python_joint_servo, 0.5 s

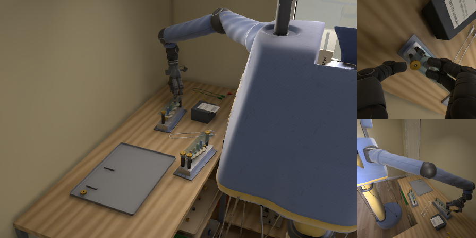R joints 86 57 -122 44 -75 32 -54, 708 -828 118, -15 19 -97, -64 73 25, 42, tips 0 -32 159, 15 32 160, -15 32 160. Torso joints 847. Base. Camera -69 1045 1127, 32 -80 -50, -93 -38 1
arm.servo_j([1.507, 0.987, -2.123, 0.761, -1.302, 0.557, -0.934])
arm.gripper.move(0.042)
arm.move_thumb(0.000, -0.032, 0.159)
arm.move_index(0.015, 0.032, 0.160)
arm.move_middle(-0.015, 0.032, 0.160)
torso.move(0.847)
base.move(0.000, 0.000, 0.000)

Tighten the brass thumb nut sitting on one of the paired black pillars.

arm.servo_j([1.505, 0.981, -2.123, 0.755, -1.301, 0.555, -0.933])
arm.gripper.move(0.043)
arm.move_thumb(0.000, -0.033, 0.159)
arm.move_middle(-0.015, 0.031, 0.161)
